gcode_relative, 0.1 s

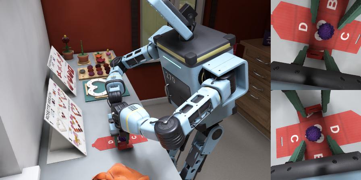R 401 -44 17, 8 57 -82, 99 -14 0, 62. L 426 42 37, -1 -7 -100, -99 14 0, 48. Base. Camera 702 913 860, -33 -81 -49, -92 39 -2

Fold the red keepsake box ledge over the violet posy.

T2 G91 G1 X-0.4 Y-6.1 Z3.3 A-2.4 B0.1 C0.0 S45.9
